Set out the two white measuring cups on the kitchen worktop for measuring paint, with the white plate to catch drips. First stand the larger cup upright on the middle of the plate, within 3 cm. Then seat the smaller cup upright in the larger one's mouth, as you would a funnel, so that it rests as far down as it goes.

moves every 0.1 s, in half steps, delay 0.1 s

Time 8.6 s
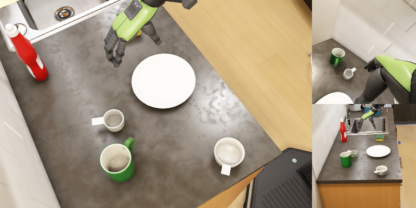C562 R483652367500600500413500451096t515488623i521606624m504606625r487607622e554554392

hold
Rm500498500
Ri498500500m500481499r500489501
Ri496500500m500456485r500458494
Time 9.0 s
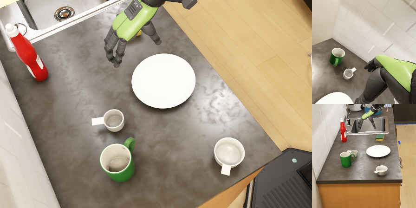C562 R483652367500600500413500451096t515488623i521606624m504605625r487606622e554554392

Ri495500500m502445462r502437467
Rm502459456r503449447
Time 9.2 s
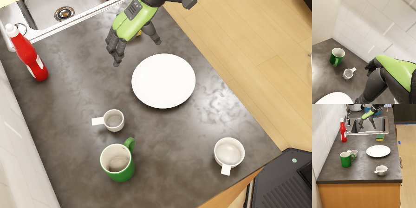C562 R483652367500600500413500451086t515488623i518605624m504573618r487577620e554554392

Ri498500500m502482469r502477457
Rr501496479
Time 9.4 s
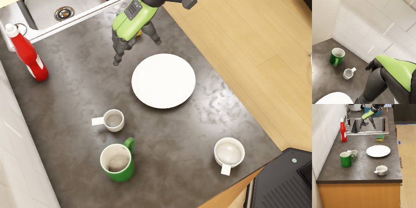C562 R483652367500600500413500451072t515488623i516604624m506545585r490540580e554554392

Rm500499494r500499493
Rt500501500i500499500m500500495r500500495
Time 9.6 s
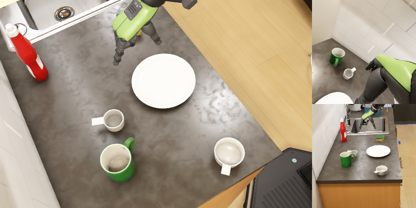C562 R483652367500600500413500451072t515488623i516605624m506544579r490540571e554554392

R508502498498502501500t500503501i500497501
R518508494494504501500t500514504i500486504m500500497r500500497
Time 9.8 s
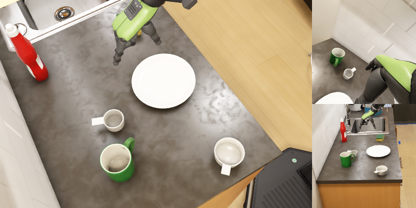C562 R483652367500600500413500451070t515489623i516604624m506544575r490539567e554554392

R537516488485508502500t500501500i500499500m500500499r500501499
R555526484477514504500
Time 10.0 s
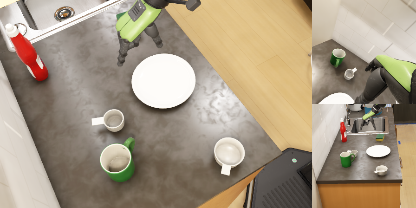C562 R485653366499600497412498453060t515495625i516598626m506544574r490540566e555554393

R569532479473518506500m500500501
R576538472471520505500
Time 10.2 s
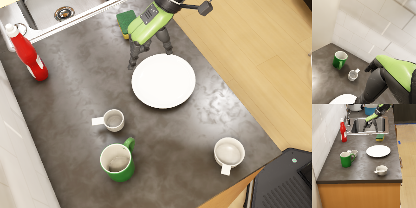C562 R492657363497599487409492459064t515492624i516598626m506544573r490540566e560558400

R578542464471522505500
R580544458472524504500
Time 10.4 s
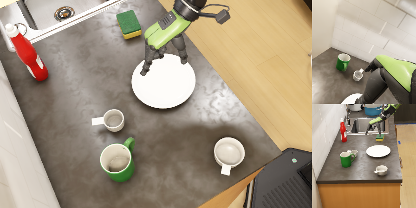C562 R500661360493597477406486468066t515490623i516598626m506544574r490541566e568566409

R584548454474526503500
R586550448478526501500
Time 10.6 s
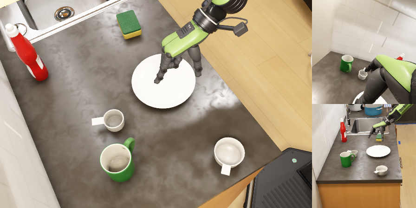C562 R509666354489594468404482479066t515490623i516598626m506544574r490541566e577578415

R585548446481528499500
R583548443484528496500
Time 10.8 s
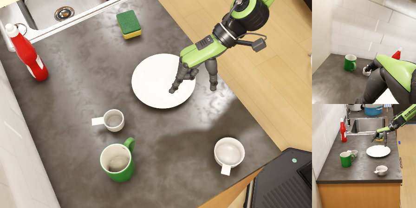C562 R518671348485591462403480490066t515490623i516598626m506544574r490541566e589594418

R580548438486528492500
R574548432489528488500
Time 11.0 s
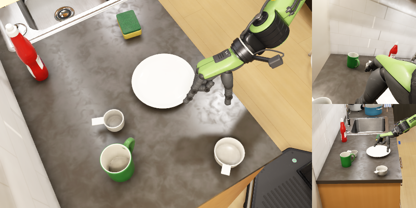C562 R527676342483589458402482502066t515490623i516598626m506544574r490541566e602610416

R565548432490526483500
R552548435491524480500
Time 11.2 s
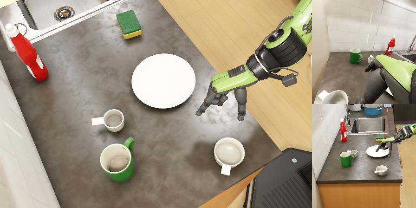C562 R534682334482588457402487514066t515490623i516598626m506544574r490541566e615626408

R537540448493518481500
R520530467496512486500
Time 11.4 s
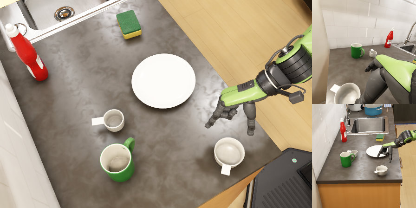C562 R539686327485588455403495522066t515490623i516598626m506544574r490541566e624638396

R509518483
hold
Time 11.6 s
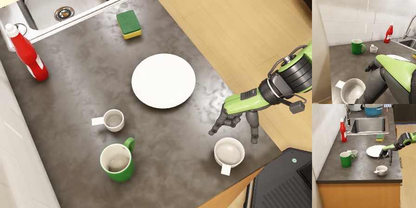C562 R541689324487588455403499526066t515490623i516598626m506544574r490541566e628643389

R502502499499500498500
hold
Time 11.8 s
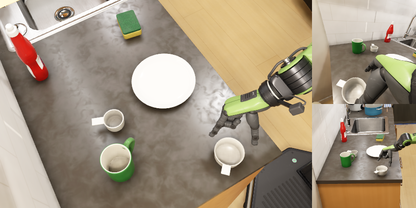C562 R541689324488588455403500526066t515490623i516598626m506544574r490541566e628644388

R502500499500500500500
R500508496
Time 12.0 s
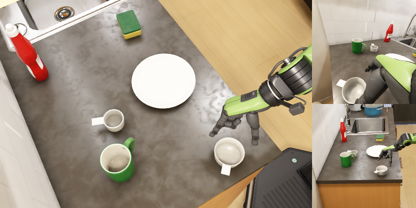C562 R541690324488588455403500526066t515490623i516598626m506544574r490541566e628644387

R497520490500498500500
R495532484500496500500
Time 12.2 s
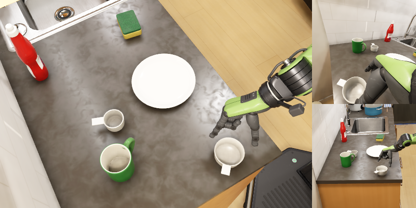C562 R541691324488588455403500526066t515490623i516598626m506544574r490541566e629644387

R495542475500496500500
R496540477500496500500
